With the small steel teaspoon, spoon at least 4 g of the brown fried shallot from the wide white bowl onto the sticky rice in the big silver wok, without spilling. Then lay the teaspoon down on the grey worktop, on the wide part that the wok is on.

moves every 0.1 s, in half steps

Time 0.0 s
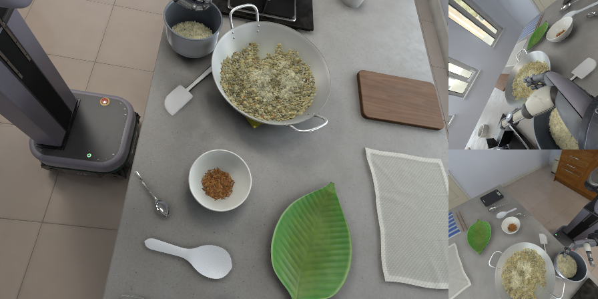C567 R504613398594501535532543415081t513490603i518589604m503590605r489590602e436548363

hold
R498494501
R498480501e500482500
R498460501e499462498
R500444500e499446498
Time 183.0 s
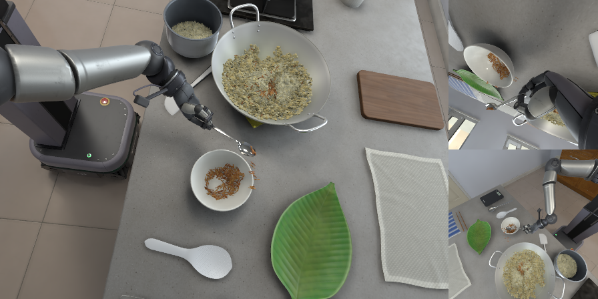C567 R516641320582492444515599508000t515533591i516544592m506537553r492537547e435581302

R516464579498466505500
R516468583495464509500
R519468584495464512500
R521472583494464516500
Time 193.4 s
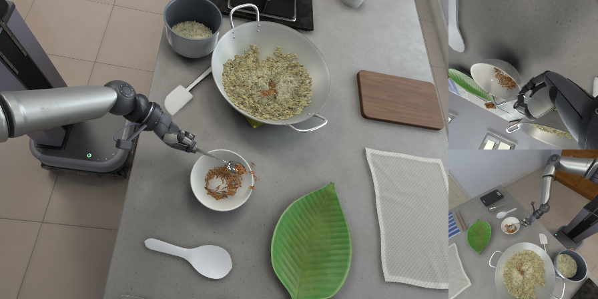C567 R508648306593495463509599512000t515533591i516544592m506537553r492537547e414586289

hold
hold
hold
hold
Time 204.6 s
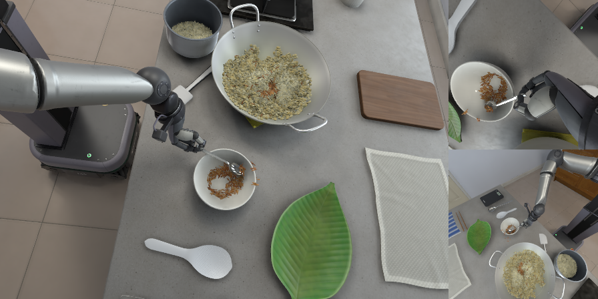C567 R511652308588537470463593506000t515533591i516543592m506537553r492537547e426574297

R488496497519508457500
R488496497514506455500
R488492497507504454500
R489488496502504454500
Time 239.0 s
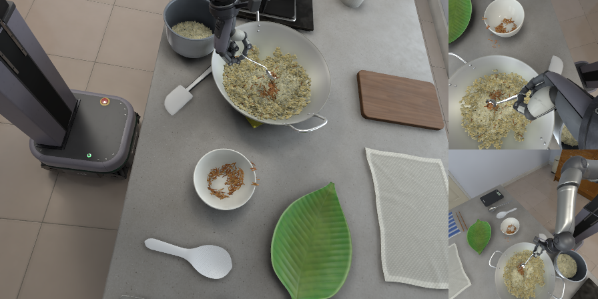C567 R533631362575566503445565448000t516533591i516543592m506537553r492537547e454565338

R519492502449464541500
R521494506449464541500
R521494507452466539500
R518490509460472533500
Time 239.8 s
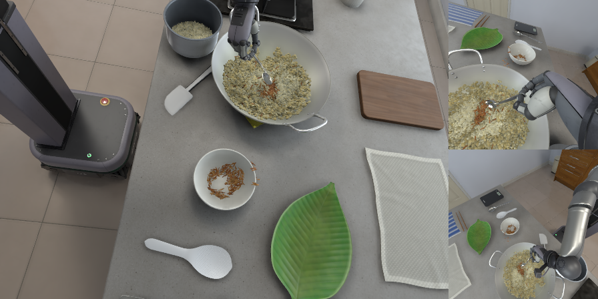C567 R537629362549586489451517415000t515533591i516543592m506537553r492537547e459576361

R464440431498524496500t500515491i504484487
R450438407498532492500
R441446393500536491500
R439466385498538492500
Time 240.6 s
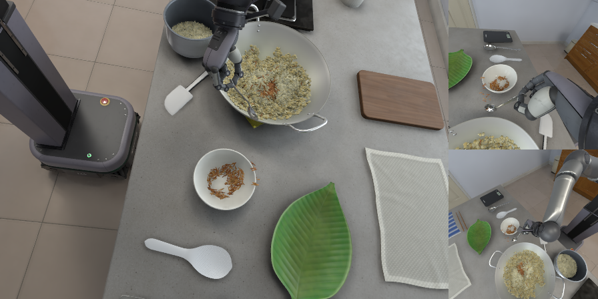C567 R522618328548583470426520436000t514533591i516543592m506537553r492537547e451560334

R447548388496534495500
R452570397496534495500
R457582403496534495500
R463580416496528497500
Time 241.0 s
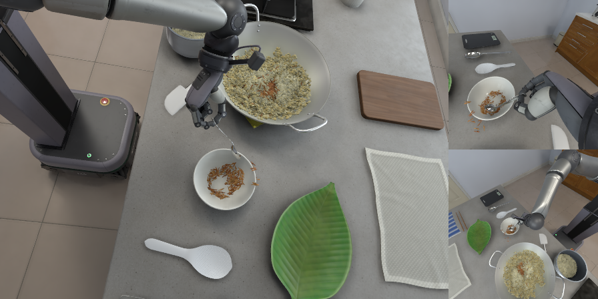C567 R515626312544581461417521449000t514533591i516543592m506537553r492537547e448563324

R471566432496524497500
R479542457
R489520481499508498500
hold
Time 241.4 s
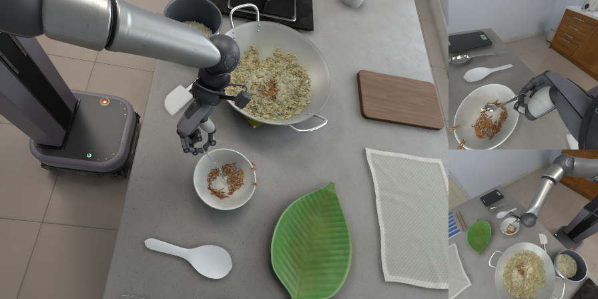C567 R510637301540580455411521459000t514533591i516543592m506537553r492537547e448568321

hold
R498498501
hold
hold
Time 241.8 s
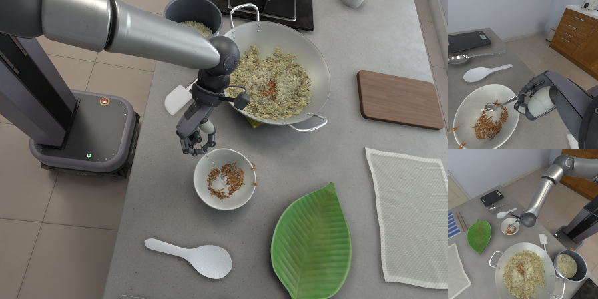C567 R510637301540580455411522460000t514533591i516543592m506537553r492537547e448568321

R493506499492490497500
R487514495484480494500
R480524492477470489500
R479528488473466486500
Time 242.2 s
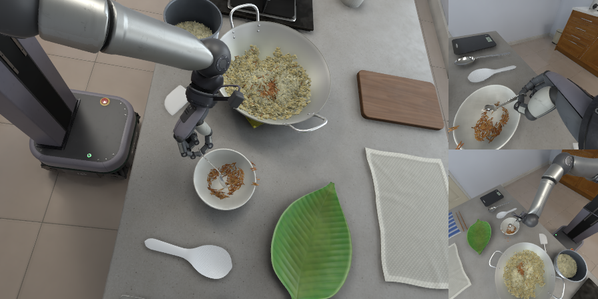C567 R509639300544577453414521454000t514533591i516543592m506537553r492537547e447567319

R478532486471462487500
R479532484470462488500
R480534481470462488500
R481534478471464487500
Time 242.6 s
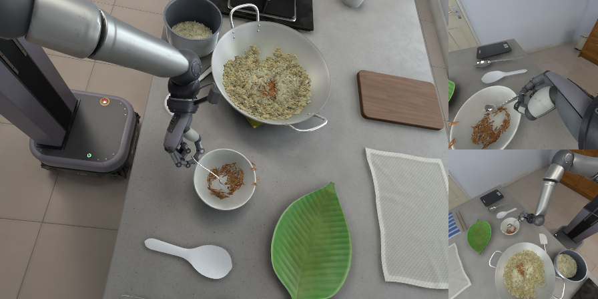C567 R506644296560564452429516432000t514533591i516543592m506537553r492537547e445565317

R484534481480472490500
R490534489488482493500
R499532503500494496500
R511528517509502496500
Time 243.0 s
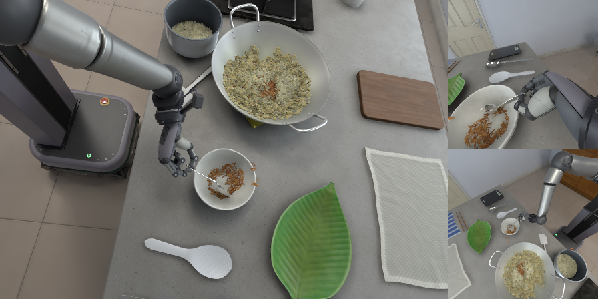C567 R505650294569557455439513422000t514533591i516543592m506537553r492537547e445568317

R523516529515504495500
R527506538519506493500
R529498541522512491500
R526496543525522488500
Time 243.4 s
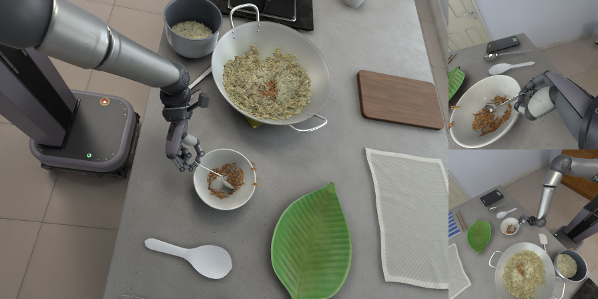C567 R509652299570559458437523426000t514533591i516543592m506537553r492537547e447570318

R523496542525530488500
R519496540524536486500
R518496536523538482500
R516498532522538481500
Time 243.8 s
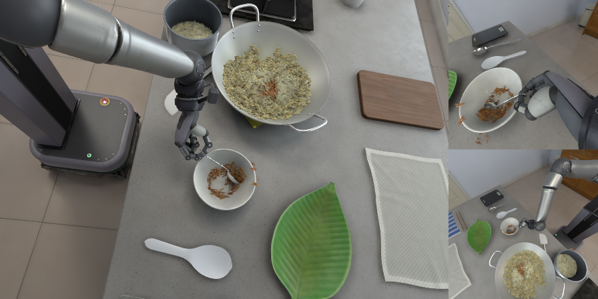C567 R512652304567560455428535440000t514533591i516543592m506537553r492537547e449572320

R517498530521540479500
R518498527519540480500
R518498527521538479500
R516496523520534477500
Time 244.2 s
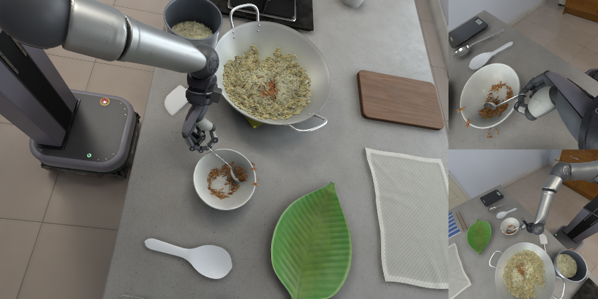C567 R515652309562558447422551465000t514533591i516543592m506537553r492537547e451574323

R510498515522526472500
R502498508524516466500
R496500502525508461500
R494500501527504460500
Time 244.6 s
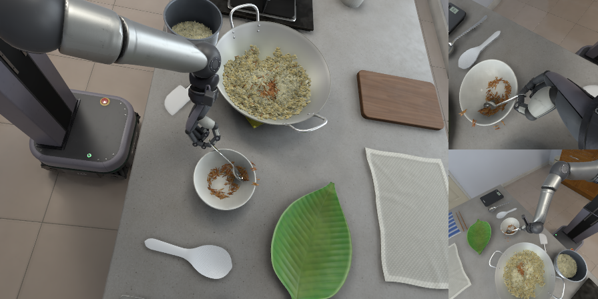C567 R517652311564555446427565480000t514533591i516543592m506537553r492537547e448574319

R492502502527504460500
R492504502527504460500
R493504504528506462500
R495502503528508462500
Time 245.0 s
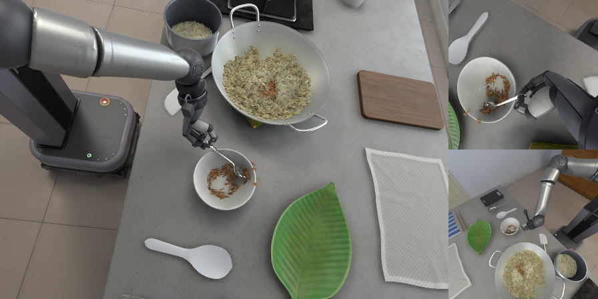C567 R516652311574547452443582493000t514533591i516543592m506537553r492537547e442572311

R495500503528510462500
R492498502525510459500
R489496501522510458500
R487494500518510455500
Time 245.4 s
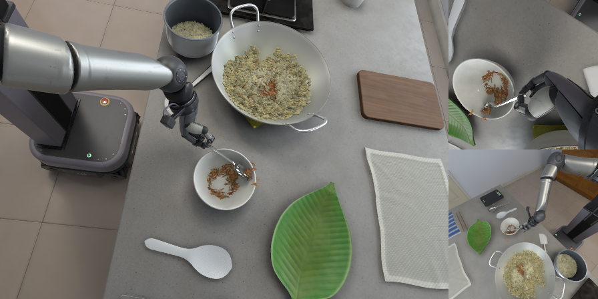C567 R515652311581535454465593510000t514533591i516543592m506537553r492537547e436573304

R486494498513508454500
R485494496508504454500
R485492496501502453500
R487488495495500453500
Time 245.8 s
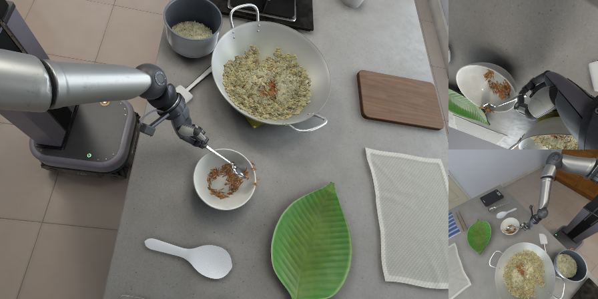C567 R513651310586517452490598517000t514533591i516543592m506537553r492537547e429577298

R488482495489498459500
R490476494485498465500
R494480496489498477500
hold
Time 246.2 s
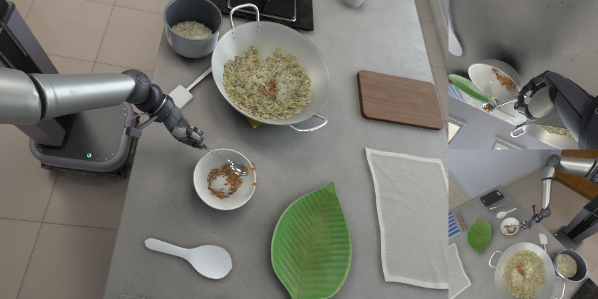C567 R512648309588496453510599511000t514533591i516543592m506537553r492537547e425581295

hold
hold
hold
hold
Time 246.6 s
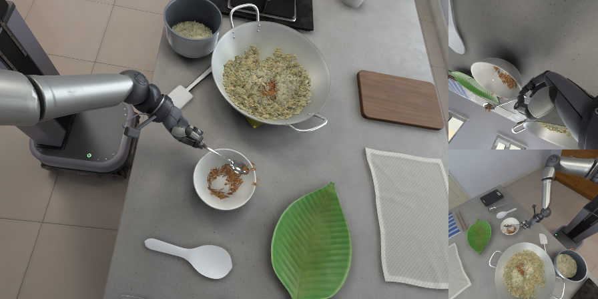C567 R512647309588494453512599510000t514533591i516543592m506537553r492537547e424582294

hold
R500500500
R500500500498500501500
hold
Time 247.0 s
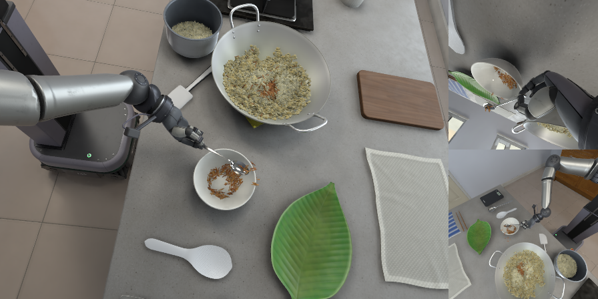C567 R512647309588494453512599510000t514533591i516543592m506537553r492537547e424582294

hold
hold
hold
hold
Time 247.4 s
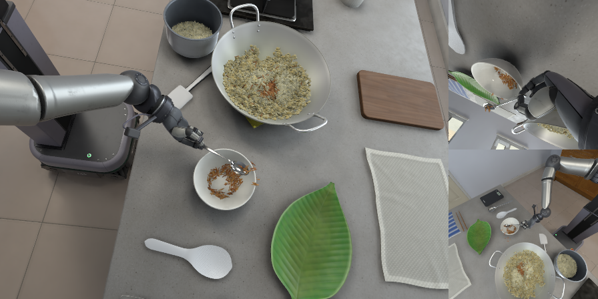C567 R512648308588494453512599510000t514533591i516543592m506537553r492537547e425582294

hold
hold
hold
hold
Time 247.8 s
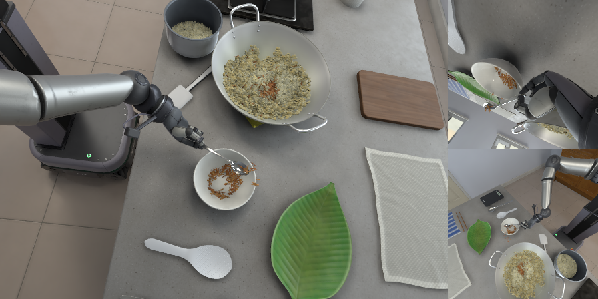C567 R512647308588494453512599510000t514533591i516543592m506537553r492537547e425582294

hold
hold
hold
hold
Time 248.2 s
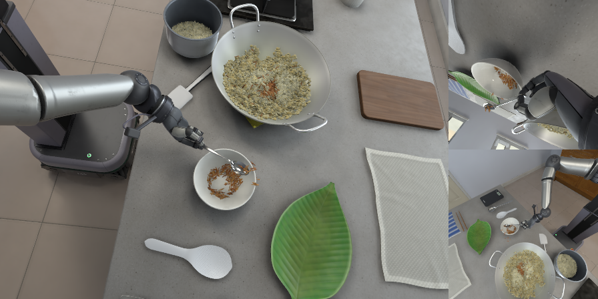C567 R512647308588494453512599510000t514533591i516543592m506537553r492537547e425582294

hold
hold
Rt503515490i504485487
hold
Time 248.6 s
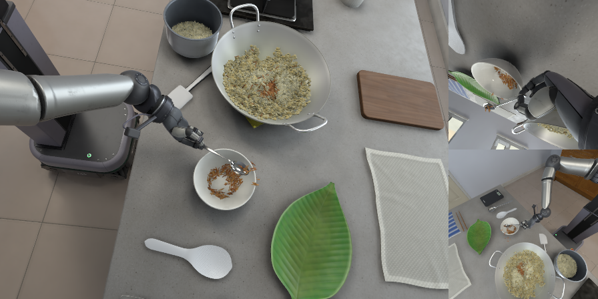C567 R512647308588494453512599510000t514533591i516543592m506537553r492537547e425582294

hold
hold
hold
hold
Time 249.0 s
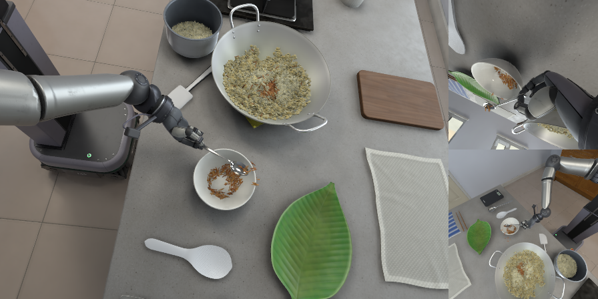C567 R512648308588494453512599510000t514533591i516543592m506537553r492537547e425582294

hold
hold
hold
hold
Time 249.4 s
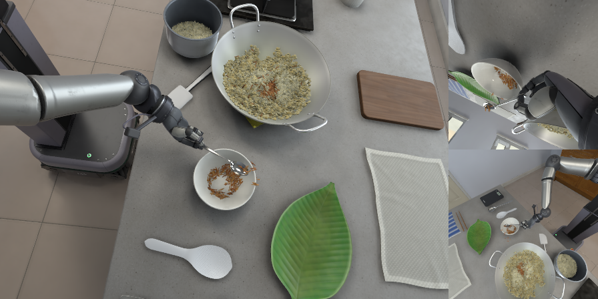C567 R512647308588494453512599510000t514533591i516543592m506537553r492537547e425582294

hold
hold
hold
hold
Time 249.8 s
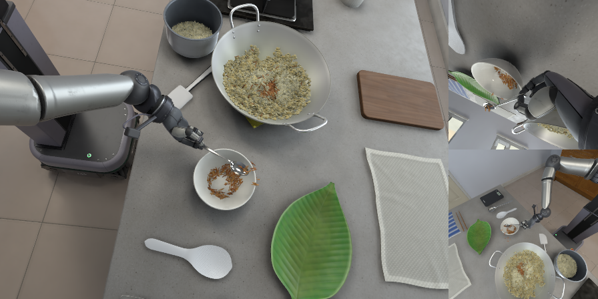C567 R512647308588494453512599510000t514533591i516543592m506537553r492537547e425582294

hold
hold
hold
hold
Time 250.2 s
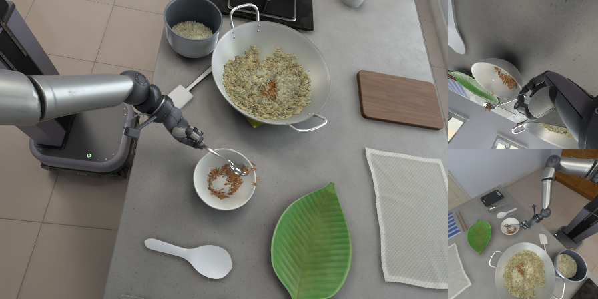C567 R512647308588494453512599510000t514533591i516543592m506537553r492537547e425582294

hold
hold
hold
hold
